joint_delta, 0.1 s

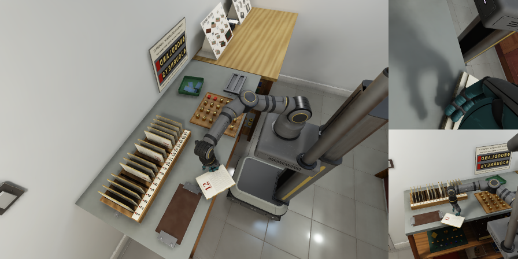R joints -15 76 77 68 118 -92 48, 367 379 31, 34 22 -91, -77 -50 -40, 21, tips 12 22 104, 17 56 105, 4 56 105. Torso joints 576. Base. Camera 237 741 887, 28 -52 -81, -91 -42 -4

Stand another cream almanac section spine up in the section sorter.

R496500500500500501503499t500499500i500500500m500500500 B500500500
